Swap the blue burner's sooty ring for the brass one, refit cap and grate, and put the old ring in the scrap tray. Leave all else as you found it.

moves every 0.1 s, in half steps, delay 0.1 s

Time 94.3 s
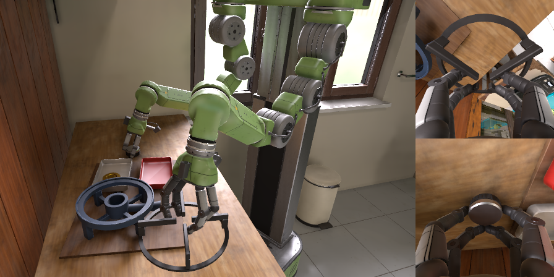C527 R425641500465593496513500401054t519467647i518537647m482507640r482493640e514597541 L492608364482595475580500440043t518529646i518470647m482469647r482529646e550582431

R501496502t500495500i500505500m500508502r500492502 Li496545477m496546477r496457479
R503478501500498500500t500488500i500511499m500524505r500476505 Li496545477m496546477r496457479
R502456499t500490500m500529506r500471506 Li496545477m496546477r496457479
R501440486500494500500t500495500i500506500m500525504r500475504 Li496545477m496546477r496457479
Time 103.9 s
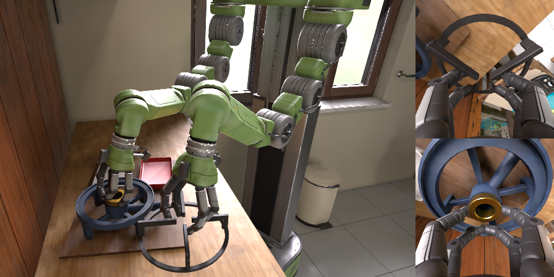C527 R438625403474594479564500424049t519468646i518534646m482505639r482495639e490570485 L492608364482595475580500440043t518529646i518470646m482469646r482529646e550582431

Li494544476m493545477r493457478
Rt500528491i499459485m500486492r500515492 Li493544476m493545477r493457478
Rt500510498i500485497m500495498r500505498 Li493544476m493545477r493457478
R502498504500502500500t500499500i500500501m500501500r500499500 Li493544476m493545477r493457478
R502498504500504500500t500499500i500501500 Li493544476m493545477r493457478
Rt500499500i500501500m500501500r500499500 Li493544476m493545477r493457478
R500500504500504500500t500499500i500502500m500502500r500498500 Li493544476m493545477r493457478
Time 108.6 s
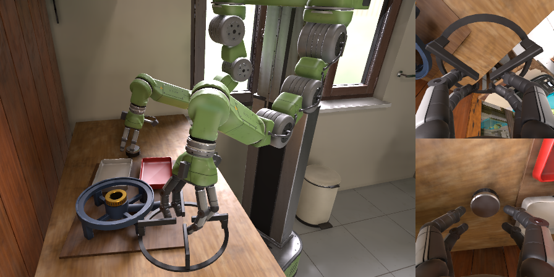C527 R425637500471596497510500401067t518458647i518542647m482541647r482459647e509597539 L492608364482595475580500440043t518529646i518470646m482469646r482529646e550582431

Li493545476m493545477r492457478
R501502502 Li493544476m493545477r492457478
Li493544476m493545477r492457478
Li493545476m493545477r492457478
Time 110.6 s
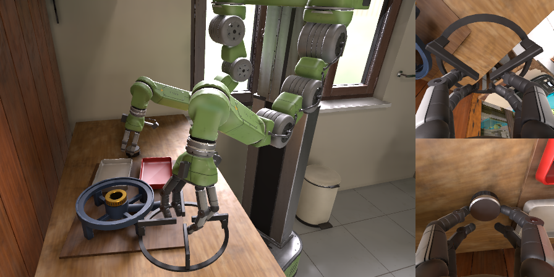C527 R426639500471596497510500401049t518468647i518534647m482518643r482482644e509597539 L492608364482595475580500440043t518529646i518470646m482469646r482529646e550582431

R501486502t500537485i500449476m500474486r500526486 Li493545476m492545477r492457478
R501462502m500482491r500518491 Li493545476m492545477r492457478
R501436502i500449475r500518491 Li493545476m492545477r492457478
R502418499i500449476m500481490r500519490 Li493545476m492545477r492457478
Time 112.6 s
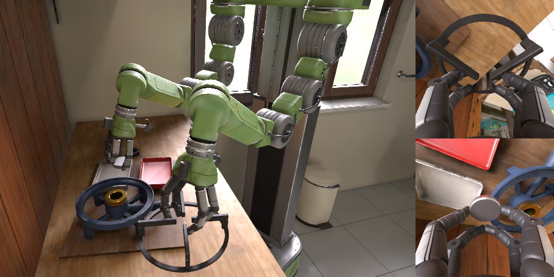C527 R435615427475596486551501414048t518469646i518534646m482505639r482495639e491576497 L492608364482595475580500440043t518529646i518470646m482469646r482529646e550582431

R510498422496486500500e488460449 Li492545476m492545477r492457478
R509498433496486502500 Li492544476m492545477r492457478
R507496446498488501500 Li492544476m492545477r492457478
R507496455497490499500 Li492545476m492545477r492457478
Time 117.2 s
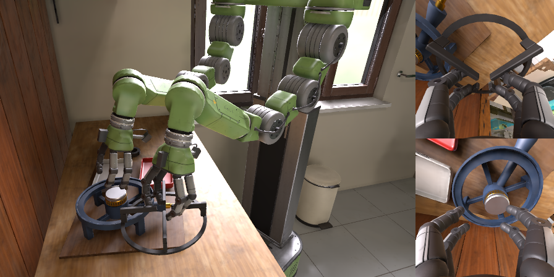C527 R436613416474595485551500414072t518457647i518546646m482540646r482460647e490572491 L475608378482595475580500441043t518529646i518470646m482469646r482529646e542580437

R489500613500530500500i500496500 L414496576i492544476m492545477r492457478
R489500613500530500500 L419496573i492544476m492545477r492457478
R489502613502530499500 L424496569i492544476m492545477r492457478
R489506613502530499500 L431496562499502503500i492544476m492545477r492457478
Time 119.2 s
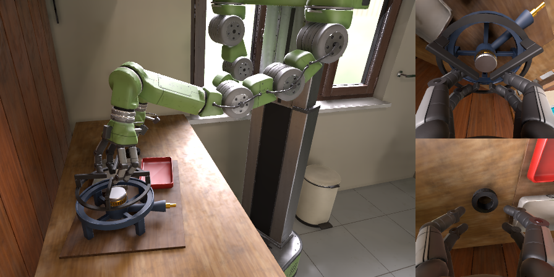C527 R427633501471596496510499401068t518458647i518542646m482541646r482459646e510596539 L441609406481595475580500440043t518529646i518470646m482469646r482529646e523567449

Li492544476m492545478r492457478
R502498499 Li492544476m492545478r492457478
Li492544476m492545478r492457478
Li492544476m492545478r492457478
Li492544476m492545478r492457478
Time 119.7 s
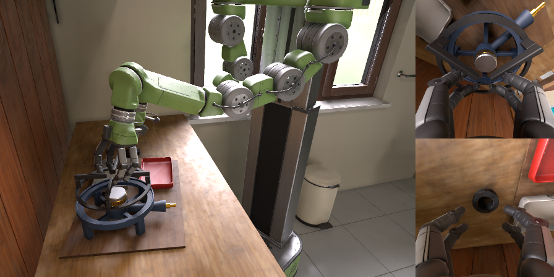C527 R427633501471596497510500401068t518458647i518542646m482541646r482459646e510596539 L441609406481595475580500440043t518529646i518470646m482469646r482529646e523567449

Li492544476m492545478r492457478
Li492544476m492545478r492457478
Li492544476m492545478r491457478
R504498498 L506494499i492544476m492545478r491457478
Li492544476m492545478r491457478
Li492544476m492545478r491457478
Li492544476m492545478r491457478
Li492544476m492545478r491457478
Li492544476m492545478r491457478
R502504499e494510497 L504504500i492544476m492545478r491457478
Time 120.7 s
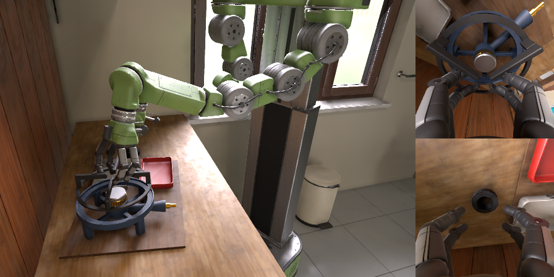C527 R427633500471595497510500401068t518458647i518542646m482541646r482459646e510596539 L441609406481595475580500440043t518529646i518470646m482469646r482529646e523567449

R496516497 L504522498i492544476m491545478r491457478
R495526498 L504534498i492544476m491545478r491457478
R496524500 L501532497i492544475m492545477r491457477
R501524502 L504526500i492544475m492545477r491457477
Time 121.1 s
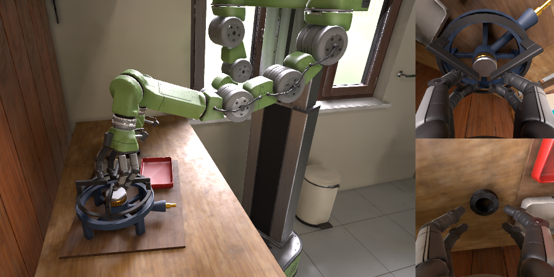C527 R426638500471596497510500401068t518458647i518542646m482541646r482459646e509598539 L441616405482595475580500440043t518529646i518470646m482469646r482529646e524570449

R503520501 L505518502i492544476m491545478r491457478
R503512501 L505510502i492544476m491545478r491457478
R503504501 Li492544476m491545478r491457478
Li492544476m491545478r491457478
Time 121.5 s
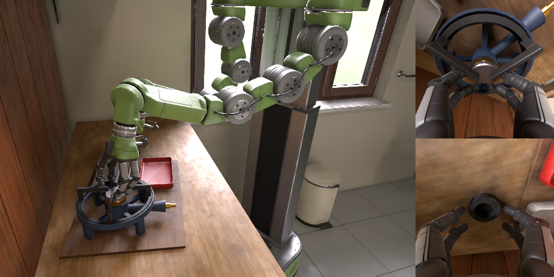C527 R425641500471596497510500401068t518458647i518542646m482541646r482459646e510599539 L441619405481595475580500440043t518529646i518470646m482469646r482530646e524572449

Li492544476m491545478r491457478
Li492544476m491545478r491457478
Rt500506500i500494500m500494500r500506500 L503498501t501485496i497525491m497525492r497476492
Rt500511500i500489500m500489500r500511500 L503498501502498499500t500501500i500501500m500501500r500499500
Rt500512500i500488500m500488500r500512500 Li500499500m500499500r500501500
Rt500512500i500488500m500488500r500512500 L503498501500496500500t500501500i500499500m500498500r500502500
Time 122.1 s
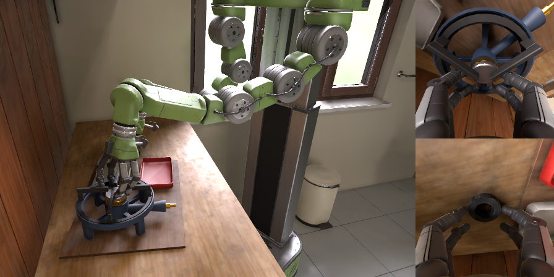C527 R425641500470595497510500401053t518466647i518535647m482533646r482467647e510599539 L441619405482595475581499441047t518531646i518468647m482468646r482531646e524571449

Rt500506499i500492499m500493499r500507499 Lt500501500i500499500m500498500r500502500
Rt500518495i500473492m500478493r500522493 L505498502500496500500t500502500i500498500m500498500r500502500
Rt500530489i500456482m500465484r500535484 L505486502t501509500i500491500m500492500r500509500
Rt500534486i500452478m500464482r500536481 L504466500t501516500i500484499m500484500r500514500
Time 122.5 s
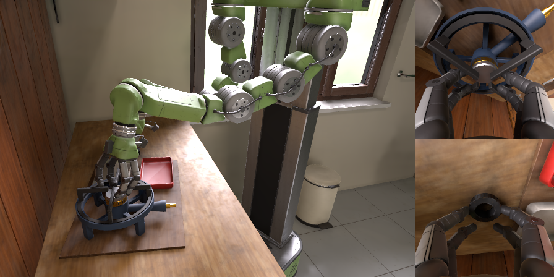C527 R425641500471596497510500401050t518468647i518534647m482511641r482489641e510599539 L441618405483595474582499443054t518535646i518465647m482464646r482534646e524571449

Rt500538484i500449475m500474486r500526486 L512446493t501521499i500480499m500480500r500518500
Rt500537485m500482491r500518491 L531436481500498500500t500514500i500486500m500486500r500514500
R504484500i500448476 L552446465502494499500t500506500i500493500m500494500
R504462498 L572468447502492499500
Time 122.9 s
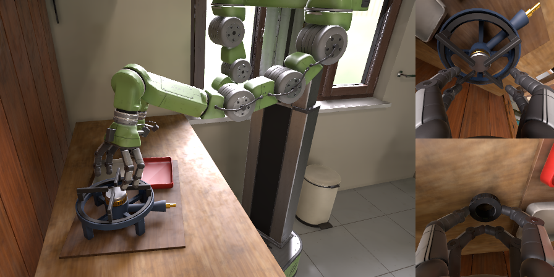C527 R425641500471596497510500401049t518469646i518534646m482505639r482495639e510599539 L445608403482595474582500443090t518554646i518447647m482447647r482551647e524569448

R514446483500496500500 L585488438500492500500
R533446457500488500500 L590494435500492500500
R552462436500478500500 L586494437500492500500
R562480421500472500500 L584492441500494500500
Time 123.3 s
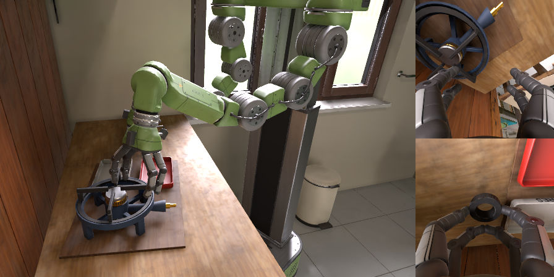C527 R431631492471595494518500402049t518469646i518534647m482505639r482495639e510597537 L464605388484595473586500449090t518553646i518447647m482447647r482553647e535575442

R565494415500472500500i500449477 L578494446502494499500
R565498415500472500500 L571494450501494497500
R561498419500472500500 L562494455499494498500e525512479
R556498427499474498500e499494482 L552494462500494500500e521512484
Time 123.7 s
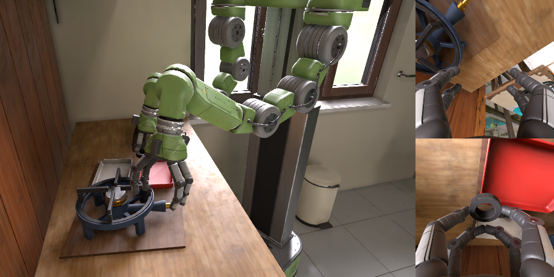C527 R444631474472595489538501407050t518469646i518534647m482505639r482495639e511597535 L479604377485595473588500452090t518553646i518447647m482447647r482553646e543578437

R550498437499478498500 L545496469e516506484
R545498444499482498500 L539496475499496498500e514502488
R538498452499484498500 L531498481
R529496461497486499500t500535486i500450477 L522496486500498500500
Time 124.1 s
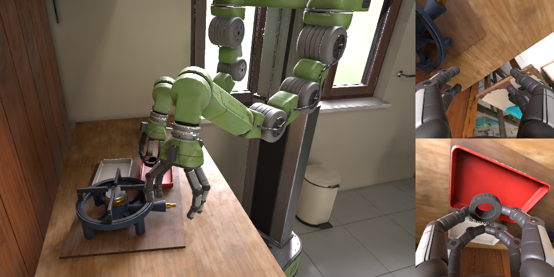C527 R454631462475596486550500414050t518469646i518534647m482505639r482495639e511596531 L487604372486595472589500455090t518553646i518447647m482447647r482553646e546580435

R523498471498488501500 L514496492
R518498479500492500500
R512496489499496498500
R505496497
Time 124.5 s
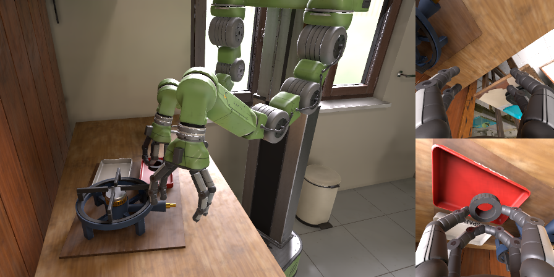C527 R457631457476596484555500417050t518469646i518534647m482505639r482495639e511596529 L488603370486595473589500455090t518553646i518447647m482447647r482553646e547579434

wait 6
R501498502
hold
hold
R496516505
R490534507
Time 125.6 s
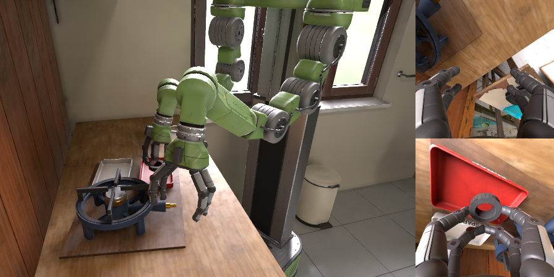C527 R457631457476596483556499417050t518469646i518534647m482505639r482495639e511596529 L488603370486595473589500455090t518553646i518447647m482447647r482553646e547579434

R492536507 L499500503
R497526504
R501514502 L501498502
hold
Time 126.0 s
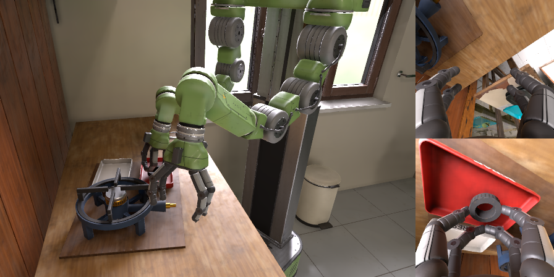C527 R456638457476596483556499417050t518469646i518534647m482505639r482495639e512598531 L488604370486595473589500455090t518553646i518447647m482447647r482553646e547579434

hold
hold
R501500502501498502500t500528491i500460486m500486493r500514493
R501500502501496502500t500510498i500485498m500495498r500505498
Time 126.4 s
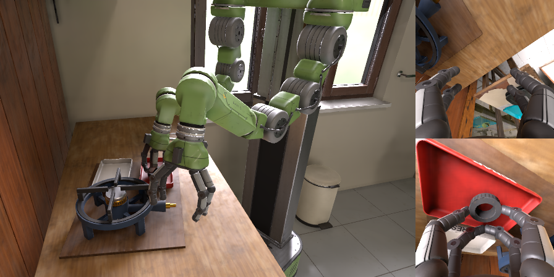C527 R456638457476596483556499417050t518469646i518534647m482505639r482495639e512598531 L488603370486595473589500455090t518553646i518447647m482447647r482553646e547579434

R501500502500496500500t500499500i500500501m500501500r500499500
Rt500499500i500501500
R501500502500496500500t500498500i500501500m500501500r500499500
R503496501t500498500i500502500m500502500r500498500
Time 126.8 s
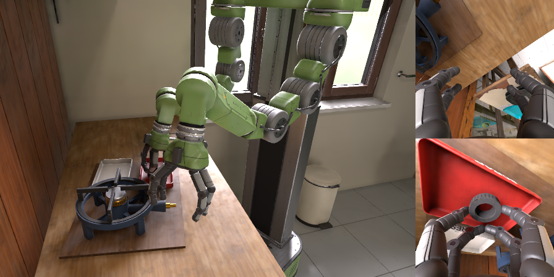C527 R456638457476596483557500418054t518466647i518537647m482507640r482493640e512598531 L488603370486595473589500455090t518553646i518447647m482447647r482553646e547579434

R503474501t500495500i500505500m500508502r500492502
R503448501t500489500i500511499m500524505r500476505
R507424508t500485500i500514499m500533506r500467506
R511414517t500483500i500517500m500535505r500465505
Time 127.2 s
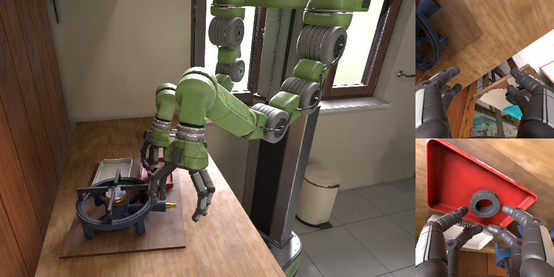C527 R456631457476595482559500419069t518458647i518544647m482520643r482480643e511596530 L488603370486595473589500455090t518553646i518447647m482447647r482553646e547579434

R520420528500504500500i500512500m500526502r500474502
R526434536500506500500t501495500i500506500
R525454534t501501500i500500499m500507500
R518470524502502499500i500497500r500497500
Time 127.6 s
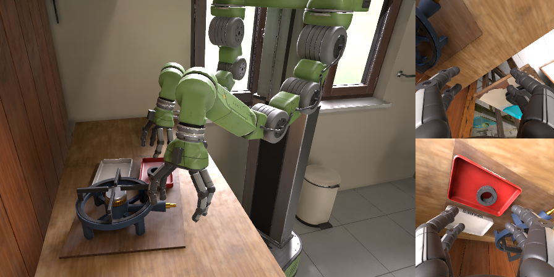C527 R460616463475595482557499418096t518445647i518557647m482551647r482449647e513591533 L488603370486595473589500455090t518553646i518447647m482447647r482553646e547579434

R509484513502502499500i500497500
Rr500499500
hold
Ri500499500
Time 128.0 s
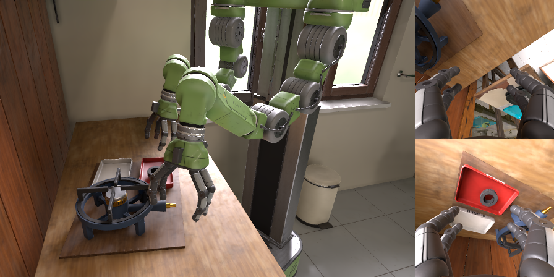C527 R462613465475595483556500417091t519447647i518554647m482552647r482447647e514590533 L488603370486595473589500455090t518553646i518447647m482447647r482553646e547579434

hold
hold
hold
hold
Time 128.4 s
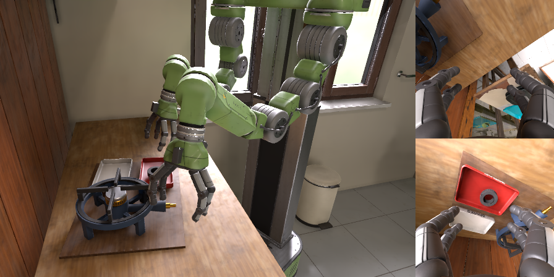C527 R462613465476595483556500417090t519447647i518554647m482552647r482447647e514590533 L488603370486595473589500455090t518553646i518447647m482447647r482553646e547579434

hold
hold
hold
hold
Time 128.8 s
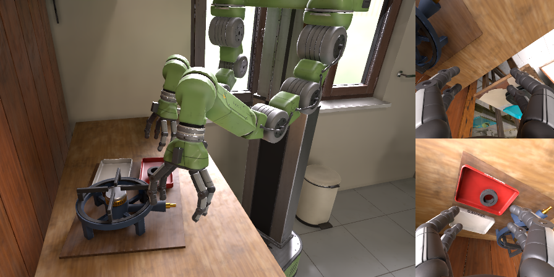C527 R462613465476596483556500417090t519447647i518554647m482552647r482447647e514590533 L488603370486595473589500455090t518553646i518447647m482447647r482553646e547579434

done
